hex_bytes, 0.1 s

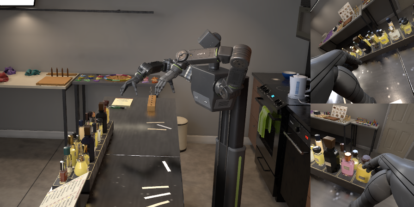R -151 627 2369, -3 84 -54, -100 -2 2, 81, tips 13 -9 104, 18 88 105, 3 88 105, -11 89 102, -24 86 87. L 63 503 1948, 0 100 0, 92 0 40, 81, tips 13 10 103, 18 -89 104, 3 -89 105, -11 -90 102, -24 -88 86. Base. Camera 1810, 1 28 96, 100 -2 0

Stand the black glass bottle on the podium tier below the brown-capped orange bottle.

done
